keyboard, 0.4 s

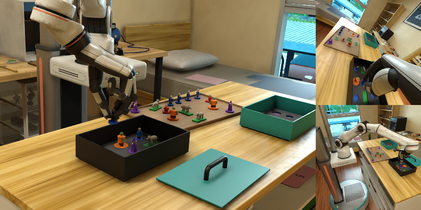R -100 339 981, 4 100 2, 94 -5 34, 0, tips 21 56 177, 34 79 178, 8 76 177, -14 61 79, -31 59 72. Base. Camera 1314, 2 31 95, 100 -6 0

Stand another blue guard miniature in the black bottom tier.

> a23 f8 s24 x1
